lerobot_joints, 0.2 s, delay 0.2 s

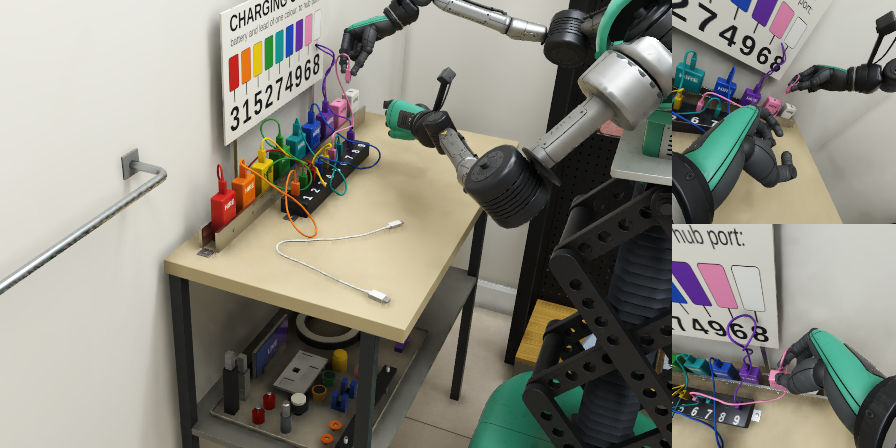R joints 47 29 -26 74 53 -59 32, 662 -181 166, 6 57 -82, 99 -14 -2, 0, tips 12 36 125, 17 58 127, 6 45 63, -10 43 56, -22 42 51. L joints 41 30 -71 96 -15 -14 139, 486 -116 124, 5 -95 -31, -100 -5 -3, 14, tips 17 -26 106, 17 -68 107, 6 -43 74, -10 -41 66, -22 -39 59. Torso joints 309. Base. Camera 28 1398 744, 33 -80 -50, -92 -40 4
{"right_j1.pos": 46.7, "right_j2.pos": 28.7, "right_j3.pos": -26.1, "right_j4.pos": 73.6, "right_j5.pos": 53.3, "right_j6.pos": -58.7, "right_j7.pos": 32.5, "right_grip.pos": 0, "right_thumb_x.pos": 12.4, "right_thumb_y.pos": 36.1, "right_thumb_z.pos": 125.0, "right_index_x.pos": 16.8, "right_index_y.pos": 58.0, "right_index_z.pos": 126.5, "right_middle_x.pos": 6.4, "right_middle_y.pos": 45.1, "right_middle_z.pos": 62.8, "right_ring_x.pos": -9.8, "right_ring_y.pos": 43.1, "right_ring_z.pos": 55.9, "right_little_x.pos": -22.0, "right_little_y.pos": 41.9, "right_little_z.pos": 51.0, "left_j1.pos": 40.7, "left_j2.pos": 29.9, "left_j3.pos": -71.3, "left_j4.pos": 96.4, "left_j5.pos": -14.6, "left_j6.pos": -14.4, "left_j7.pos": 139.1, "left_grip.pos": 15, "left_thumb_x.pos": 17.0, "left_thumb_y.pos": -26.1, "left_thumb_z.pos": 106.3, "left_index_x.pos": 17.3, "left_index_y.pos": -67.6, "left_index_z.pos": 107.3, "left_middle_x.pos": 6.4, "left_middle_y.pos": -43.4, "left_middle_z.pos": 73.8, "left_ring_x.pos": -9.7, "left_ring_y.pos": -40.7, "left_ring_z.pos": 65.7, "left_little_x.pos": -21.6, "left_little_y.pos": -39.0, "left_little_z.pos": 59.4, "t1.pos": 308.5, "forward.pos": 0.0, "left.pos": 0.0, "turn_left.pos": 0.0}

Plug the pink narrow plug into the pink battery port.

{"right_j1.pos": 49.2, "right_j2.pos": 25.0, "right_j3.pos": -27.2, "right_j4.pos": 64.6, "right_j5.pos": 54.0, "right_j6.pos": -55.2, "right_j7.pos": 26.8, "right_grip.pos": 0, "right_thumb_x.pos": 16.0, "right_thumb_y.pos": 52.6, "right_thumb_z.pos": 119.8, "right_index_x.pos": 18.7, "right_index_y.pos": 42.0, "right_index_z.pos": 120.8, "right_middle_x.pos": 6.4, "right_middle_y.pos": 45.2, "right_middle_z.pos": 62.7, "right_ring_x.pos": -9.9, "right_ring_y.pos": 42.9, "right_ring_z.pos": 55.9, "right_little_x.pos": -21.3, "right_little_y.pos": 41.2, "right_little_z.pos": 51.8, "left_j1.pos": 43.3, "left_j2.pos": 30.5, "left_j3.pos": -69.9, "left_j4.pos": 99.6, "left_j5.pos": -11.1, "left_j6.pos": -22.0, "left_j7.pos": 138.7, "left_grip.pos": 15, "left_thumb_x.pos": 17.0, "left_thumb_y.pos": -25.8, "left_thumb_z.pos": 106.3, "left_index_x.pos": 17.3, "left_index_y.pos": -67.5, "left_index_z.pos": 107.3, "left_middle_x.pos": 6.4, "left_middle_y.pos": -43.8, "left_middle_z.pos": 73.1, "left_ring_x.pos": -9.7, "left_ring_y.pos": -40.7, "left_ring_z.pos": 65.8, "left_little_x.pos": -21.4, "left_little_y.pos": -39.0, "left_little_z.pos": 59.5, "t1.pos": 308.6, "forward.pos": 0.0, "left.pos": 0.0, "turn_left.pos": 0.0}
